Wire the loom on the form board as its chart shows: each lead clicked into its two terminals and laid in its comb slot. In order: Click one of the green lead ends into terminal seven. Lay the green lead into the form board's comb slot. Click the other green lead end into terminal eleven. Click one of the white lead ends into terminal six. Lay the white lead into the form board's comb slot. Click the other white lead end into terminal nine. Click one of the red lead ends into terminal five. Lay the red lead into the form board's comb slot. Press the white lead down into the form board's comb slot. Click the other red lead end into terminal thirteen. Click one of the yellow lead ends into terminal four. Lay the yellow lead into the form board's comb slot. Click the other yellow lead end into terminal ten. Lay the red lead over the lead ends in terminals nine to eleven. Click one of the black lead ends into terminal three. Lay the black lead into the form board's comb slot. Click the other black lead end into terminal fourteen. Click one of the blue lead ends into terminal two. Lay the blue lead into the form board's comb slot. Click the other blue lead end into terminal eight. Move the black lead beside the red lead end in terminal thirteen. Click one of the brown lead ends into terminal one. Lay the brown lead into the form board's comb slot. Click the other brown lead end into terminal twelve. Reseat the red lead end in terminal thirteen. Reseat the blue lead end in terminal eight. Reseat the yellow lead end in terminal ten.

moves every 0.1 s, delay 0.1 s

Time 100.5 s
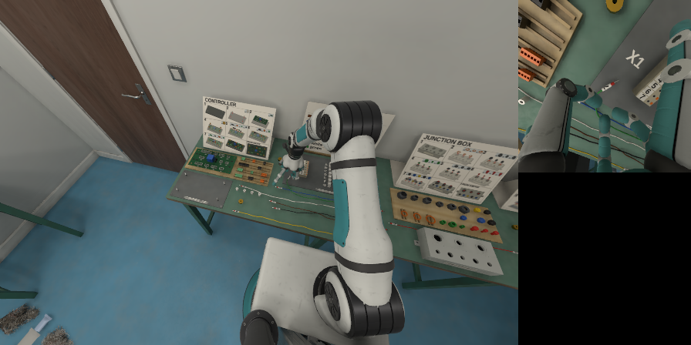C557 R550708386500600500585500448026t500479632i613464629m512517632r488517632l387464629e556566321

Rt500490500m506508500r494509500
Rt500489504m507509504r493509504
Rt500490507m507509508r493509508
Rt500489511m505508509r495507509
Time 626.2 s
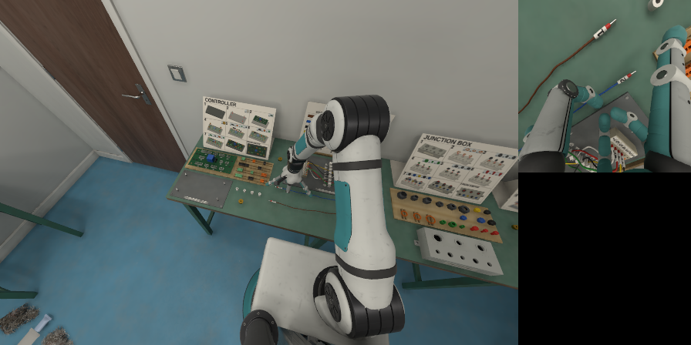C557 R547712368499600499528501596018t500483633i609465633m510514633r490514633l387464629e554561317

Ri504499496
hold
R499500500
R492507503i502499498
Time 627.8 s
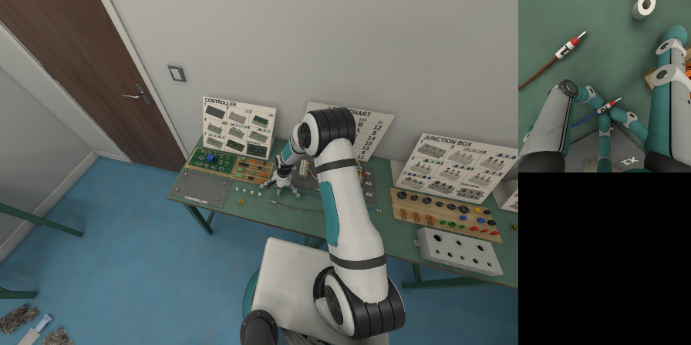C557 R537725372501600500528500596018t500483633i609465633m510514633r490513632l387464629e547573324

hold
Rt500502500m499499500r501499500
Rt500505500m497496500r503497500
Rt500505500
Rt500505500m497496500r503497500
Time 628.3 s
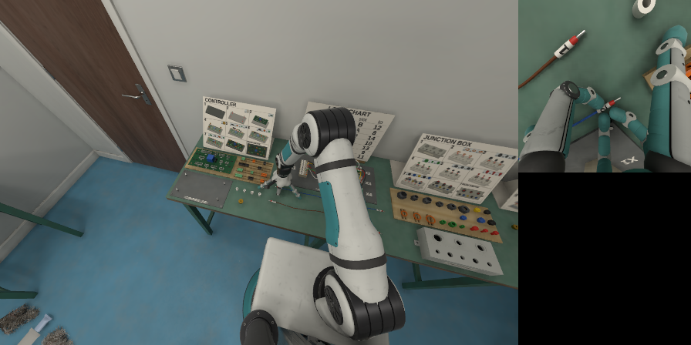C557 R537725372501600500528499596012t500487633i609465633m508511633r491512633l387464629e547573324

Rt500505500m497496500r503496500
Rt500505500m497496500r503496500
Rt500501500m498497500r503496500
Rt500501498m499498498r502499498l501500501
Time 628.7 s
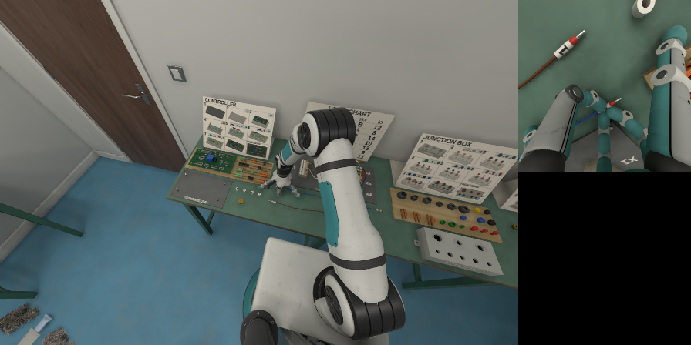C557 R537725372501600500528499596005t500491633i609465633m506508634r493509634l387464629e547573324

Rt500503497i502499498m498497497r503498497l503501503
Rt500504497i498501501l506502505
Ri496501503l507502506
Ri496501503l506502505
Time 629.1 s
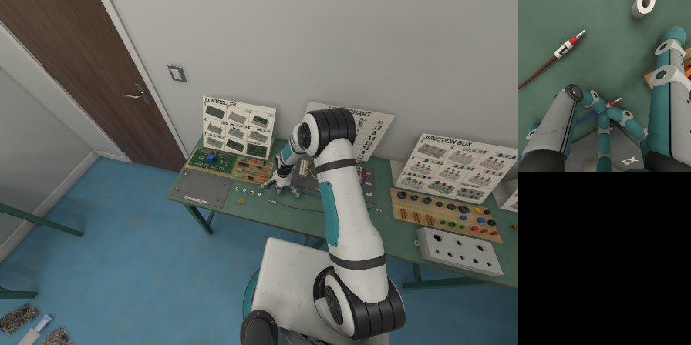C557 R537725372500600500528500596005t500491632i607465634m506508633r493509633l392465634e547573324

Ri496501503m498497497l506502505
hold
hold
R501497498
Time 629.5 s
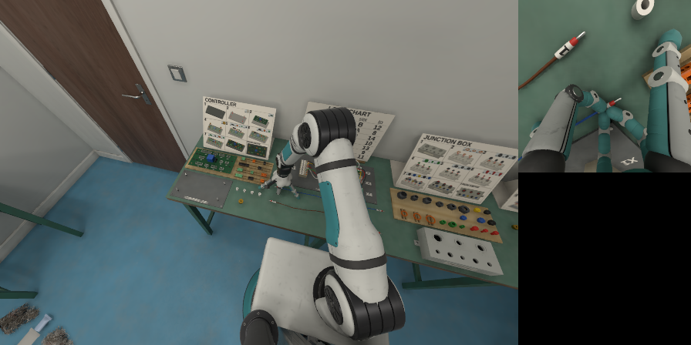C557 R537725372500600500528500596005t500491632i606466636m506508633r493509633l394466635e547573324

R501494498i496501503r503497497
R501491498
R502488499
R504483500500504500500
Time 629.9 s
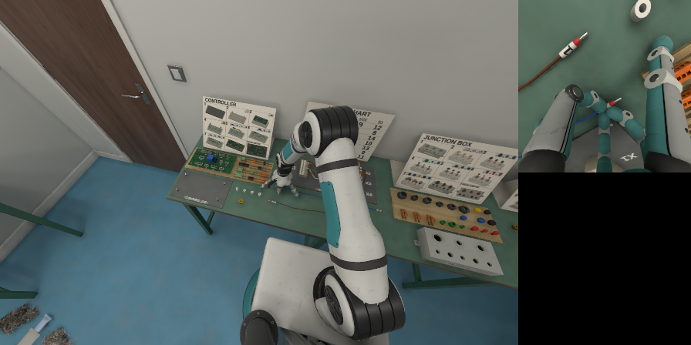C557 R538721372500600500528500596005t500491632i599468641m506508633r493509633l398467638e547570322

R505479501500510500500
R506477501499520499500
R508479501499528498500
R511483502499532499500
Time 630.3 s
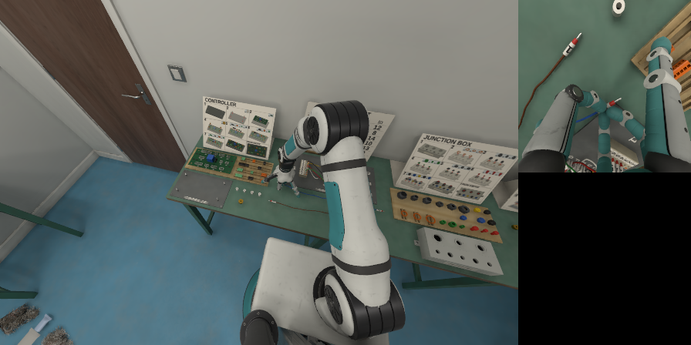C557 R540712373502600499558500582005t500491632i599468641m506508633r493509633l398467638e549564319

R513487503498533499500
R517492504498533499500
R519497506498532499500
R522501507498532500500
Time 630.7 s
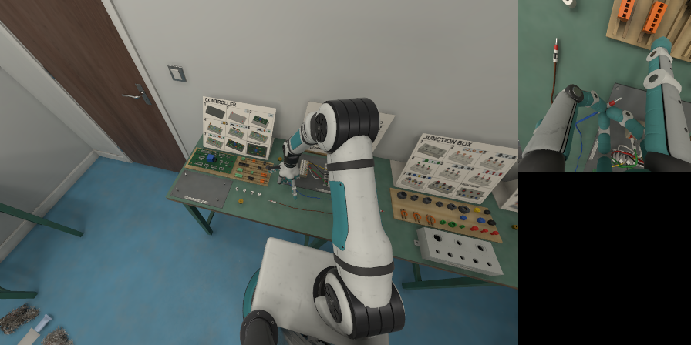C557 R546710375501600496587501550005t500491632i599468641m506508633r493509633l398467638e553564319

R523503506498532500500
R523504506499533500500
R522506505499532500500
R521508505499532501500t500502499m497497497
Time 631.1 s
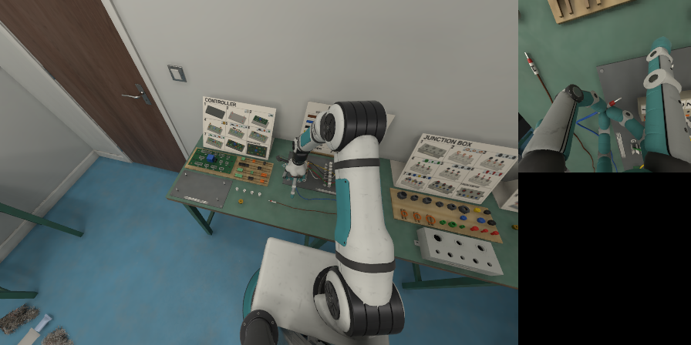C557 R556712378498600493600502504005t500491632i599468641m506508633r493509633l398467638e559567322

R520511505499531501500
R516513505499526501500
R512515502499519501500
R507509501500510500500
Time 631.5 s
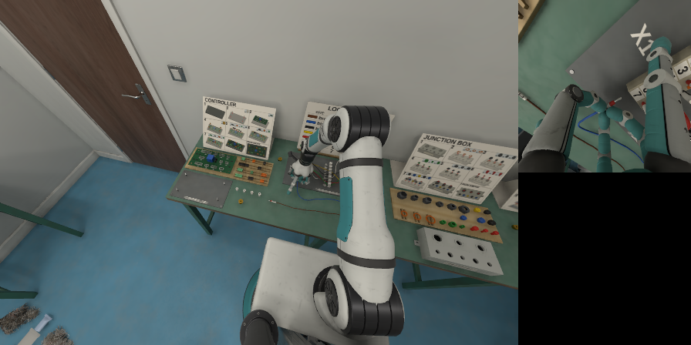C557 R563718380493599492593503463005t500491632i599468641m506508633r493509633l398467638e565573325

Rr502498497
R500499499
R500499499500500500500
hold
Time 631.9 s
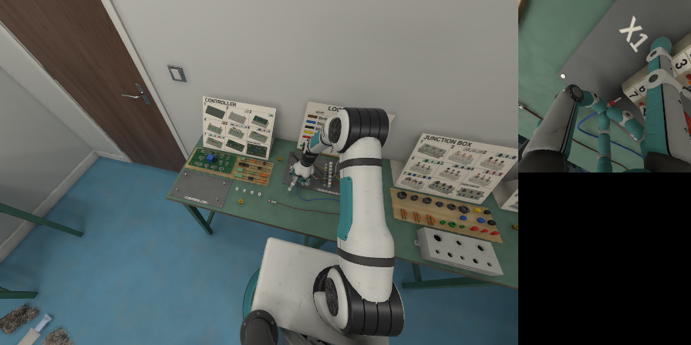C557 R563719381494600492593503462005t500491632i599468641m506509633r493509633l398467638e565573325

R501499499
Rt500503498m497496496r503497497
R502499501t500505497m496494495r504495496
R503499504500500501500t500507496i502499498m495493494r505494495l501500501
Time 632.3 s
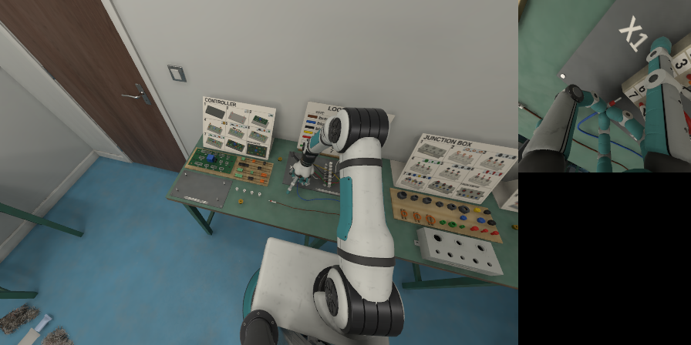C557 R563719381494600492593503462005t500491632i599468641m506509633r493509633l398467638e565574325

R504499505l502500501
R503499504i502499499m495492493r505494494
R502498502t500506495
R501497502500500498500
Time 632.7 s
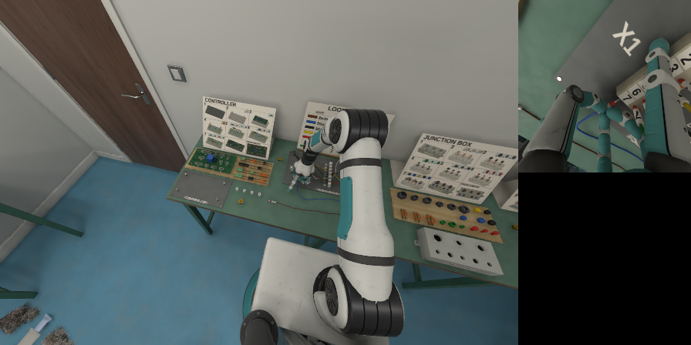C557 R564719383493599492593503462004t500492632i599467640m506509633r493509633l404469642e566575326

R500495503497500491500
R498494505494499484500
R496493507493499481500t500506496i499501500l497499498
R496494508494499480500t500507494
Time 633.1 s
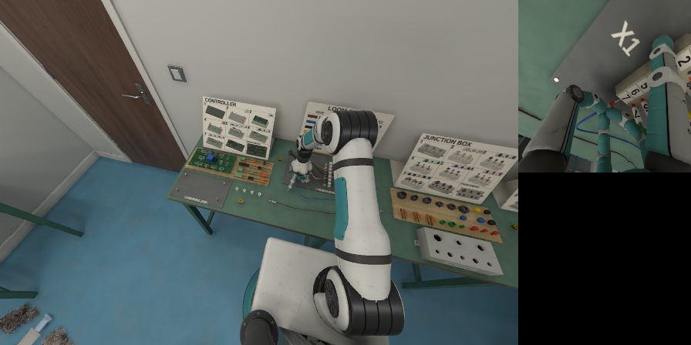C557 R563717384512598484592483464004t500492632i599467640m504510634r492508632l404469643e559578328

R496495508495499480500i498501501
R496496508496498481500i494502503
R497496508499498487500
R499495507502499494500i495502503
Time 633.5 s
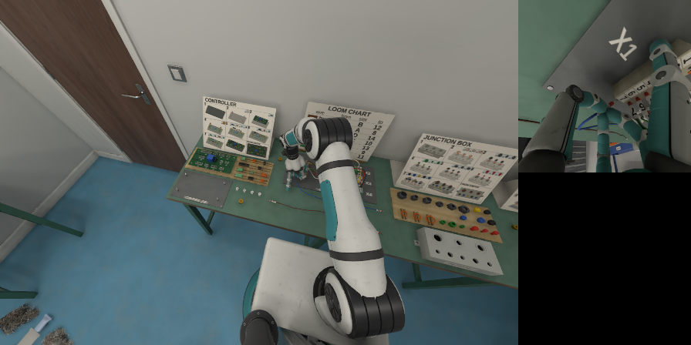C557 R562716386536591479585459467005t500492632i594470643m502512634r492507631l403468642e551585330

R502495505503499498500t500508494i495501502
R502495505503499499500
R502496504502499498500
R502496504502499498500
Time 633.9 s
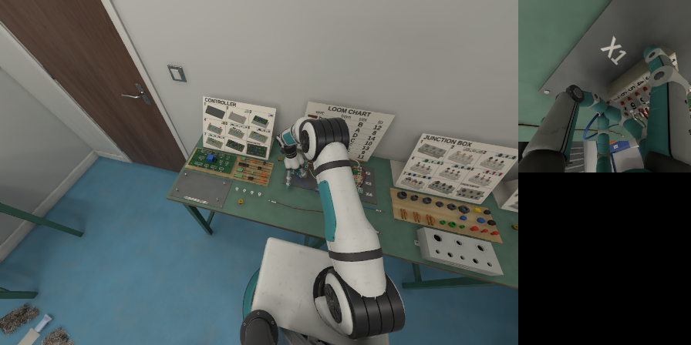C557 R563714389538591482584458466002t500492633i589471645m505505631r492508632l403468642e550584329

R502497504
R502498504501500500500
hold
hold
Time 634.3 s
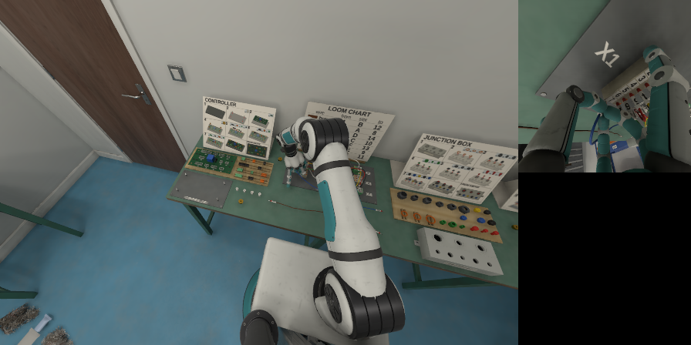C557 R563714391539591484584458466001t500492632i589471645m504504630r492509632l403468642e550585329

R501499499
hold
hold
hold
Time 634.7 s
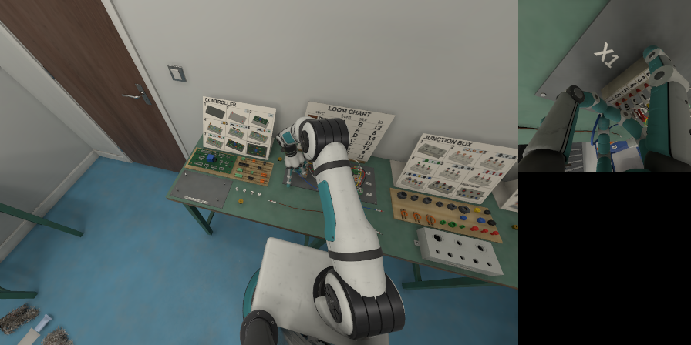C557 R563714391539591484584458466001t500492632i589471645m504504630r492509632l403468642e550585329

hold
hold
hold
hold
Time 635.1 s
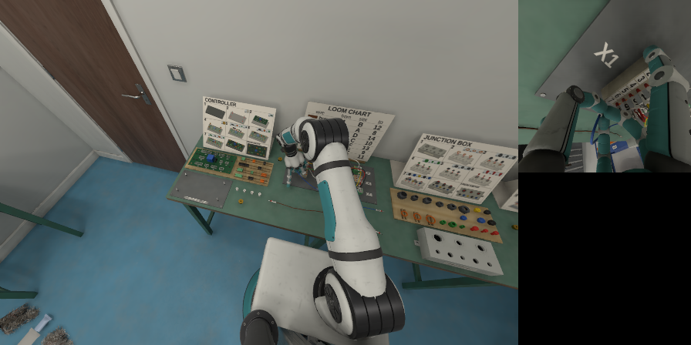C557 R563714391539591484584458466001t500493632i589471645m504504630r492509632l403468642e550585329

R500497495t500508493m496496496r507493494
R499494492
R498487493500499501500
R498481497500497503500t500507494m497497497r506494495
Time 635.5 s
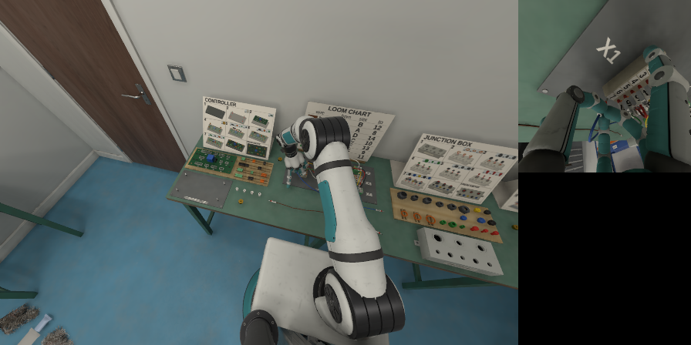C557 R562710389538591484585459467001t500493632i589471645m504504630r493509632l403468642e550581328

R500478502499491510500
R503479508498485517500m496496497
R508486518496481521500t500508493m496496496r506492494
R511494528494479522500
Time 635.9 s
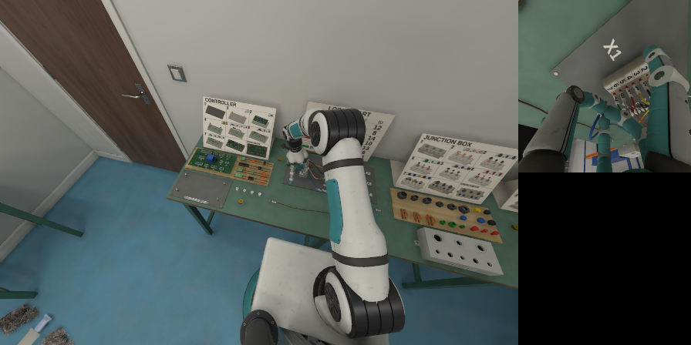C557 R563704393522597487596477486001t500493632i589471645m504504630r493509633l403468642e556575326

R511499530492480521500
R510499528492482518500r507492493
R510499525492484516500
R513502519493487512500
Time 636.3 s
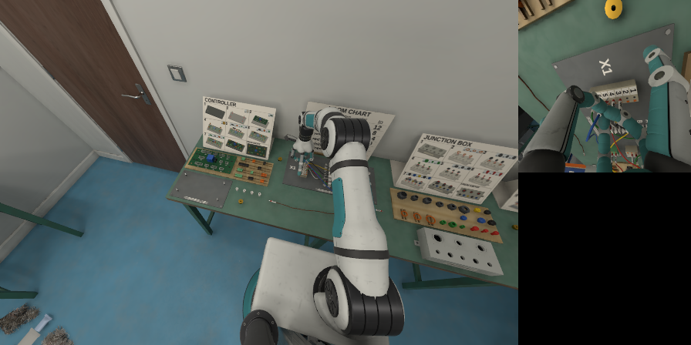C557 R567704407498597476598506516001t500493632i589471645m504504630r493509633l403468642e565590332

R517506512495491508500
R518509504497495505500
R516511499
R510507497
